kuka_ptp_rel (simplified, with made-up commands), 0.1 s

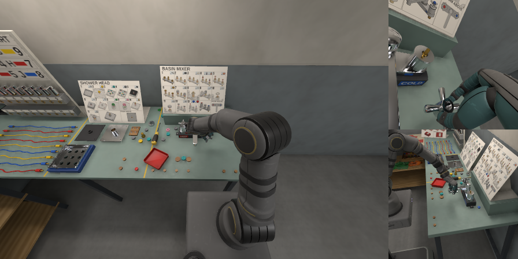R joints -4 21 24 117 -61 53 120, 462 81 927, 1 0 -100, 63 -78 1, 10, tips 14 23 104, 14 52 106, 6 38 53. Torso joints 559. Base. Head 0 50. Camera 17 159 1527, 64 0 -77, 0 -100 0

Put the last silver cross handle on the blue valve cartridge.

PTP_REL {A1 0.47, A2 1.95, A3 -0.27, A4 -4.98, A5 0.54, A6 0.52, A7 -4.18}
GRIP(0.0)
